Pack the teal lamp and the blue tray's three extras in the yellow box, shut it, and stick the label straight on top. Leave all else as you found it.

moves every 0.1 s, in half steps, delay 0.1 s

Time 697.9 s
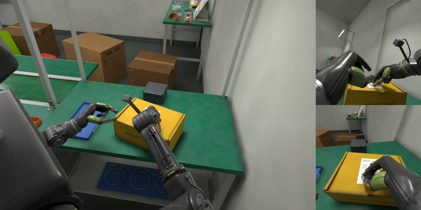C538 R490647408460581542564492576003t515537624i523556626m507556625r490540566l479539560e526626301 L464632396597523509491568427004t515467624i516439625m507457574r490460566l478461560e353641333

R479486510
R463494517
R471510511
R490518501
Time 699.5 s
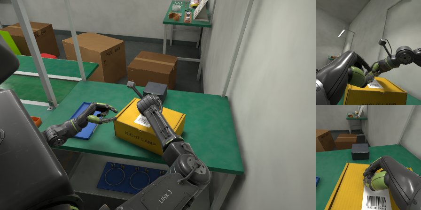C538 R492646427459582541564493577003t515537624i523556626m507556625r490540566l479539560e524611315 L464632397597523509491568427004t515467624i516439625m507457574r490460566l478461560e353642333

R504500498e504486504
R509486489500502500500e510490497
R542484476e532492475
R573494462e549496458
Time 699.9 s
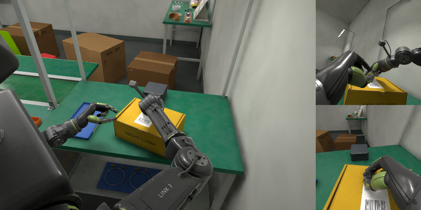C538 R494645427459581542564493576003t515537624i523556626m507556625r490540566l479539560e525607317 L464632397597523509491568427004t515467624i516439625m507457574r490460566l478461560e353642333

R556512469
R519518486
R498502498
R495486492
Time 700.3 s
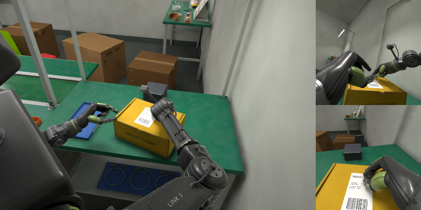C538 R504647422459581542564493576003t515537624i523556626m507556625r490540566l479539560e531607310 L465632397597523509491568427004t515467624i516439625m507457574r490460566l478461560e353642333

R483486465
R473496440
R480512454
R492518483e501510492
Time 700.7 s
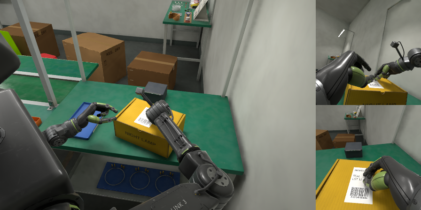C538 R500646415460581542564493576004t515537624i523556626m507556625r490540566l479539560e534609306 L464632397597523509491568427004t515467624i516439625m507457574r490460566l478461560e353642333

R498502498e502494502
R496486494
R481486466
R473496440
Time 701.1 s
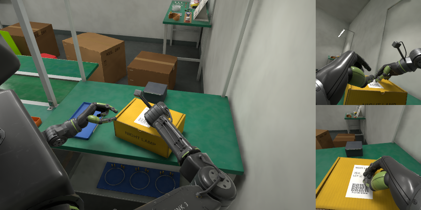C538 R499646413460581542564493576004t515537624i523556626m507556625r490540566l479539560e535609304 L464632397597523509491568427004t515467624i516439625m507457574r490460566l478461560e353642333

R480510452
R492514483
R498512498
hold
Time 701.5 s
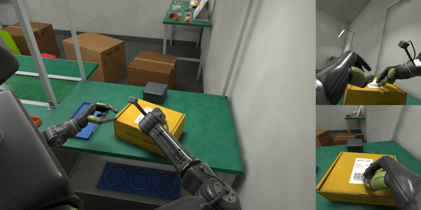C538 R495648405460581542564492576003t515537624i523556626m507556625r490540566l479539560e537613299 L464632396597523509491568427004t515467624i516439625m507457574r490460566l478461560e353642333

hold
hold
R505460492501500494500t500494500i500506500m500508502e512476499 L490488495t500506500i499494500
R517420483507500487500t500482500i500519500m500518501e526454494 L479476494t500516500i499484500
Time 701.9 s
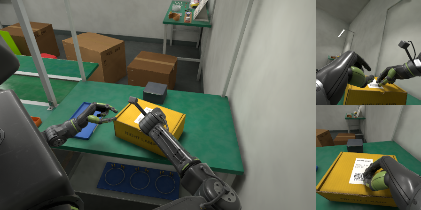C538 R495647405460582542564492576004t515537624i523556626m507556625r490540566l479539560e537613299 L464632397597523509491568427004t515467624i516439625m507457574r490460566l478461560e353642333

R541412468512500481500t500478500i500517500m499523500 L475472492
R562434451514500479500i500516500m500516500 L475472490502500500500
R577448439514502477500m500508500 L475470490
R581462437514504475500e539482420 L477472490
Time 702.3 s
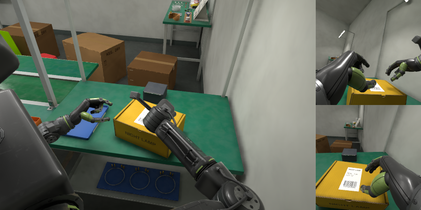C538 R506631397473582550562476574046t515516624i523576626m506579626r490540566l479539560e545605292 L458627396597523509491568428027t515482624i515424625m507456574r490460566l478461560e349637331

R581468435516504473500e533486415 L475472492
R571474438516504473500e525494416 L477474494
R543484460511504483500e512498449 L486484495
R513494487
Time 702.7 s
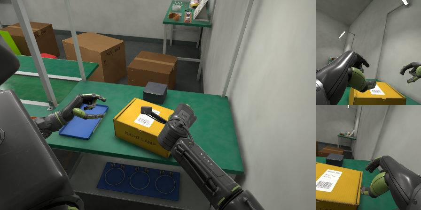C538 R522625385490580559558457569050t515514624i523579626m506580626r490540566l479539560e552602274 L454622394597523509491568428028t515483624i515423625m507456574r490460566l478461560e344631330

hold
hold
R500500500
hold
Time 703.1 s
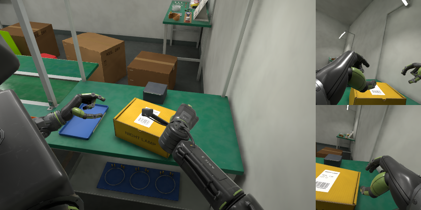C538 R524624384492579560558455568050t515514624i523579626m506580626r490540566l479539560e552602272 L453621394597523509491568428028t515483624i515423625m507456574r490460566l478461560e343631329

R502498496 L500498496
R504500496 L498498496
hold
L500498498
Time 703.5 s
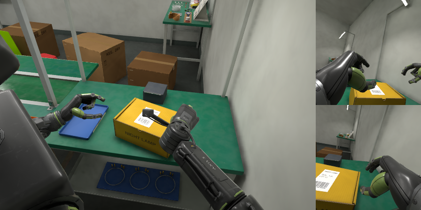C538 R524624384492579560558455568050t515514624i523579626m506580626r490540566l479539560e552602271 L453621394597523509491568428028t515483624i515423625m507456574r490460566l478461560e343631329

hold
hold
hold
hold
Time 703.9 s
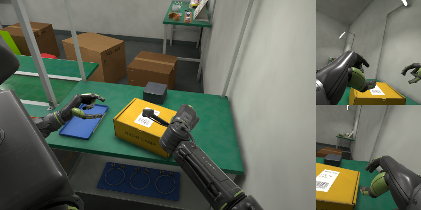C538 R524624384492579560558455568050t515514624i523579626m506580626r490540566l479539560e552602271 L453621394597523509491568428028t515483624i515423625m507456574r490460566l478461560e343631329

hold
hold
hold
hold
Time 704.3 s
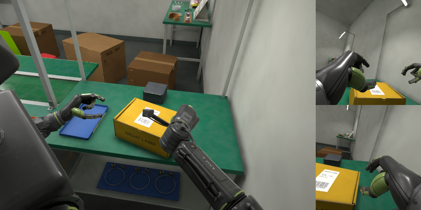C538 R524624384492579560558455568050t515514624i523579626m506580626r490540566l479539560e552602271 L453621394597523509491568428028t515483624i515423625m507456574r490460566l478461560e343631329

done
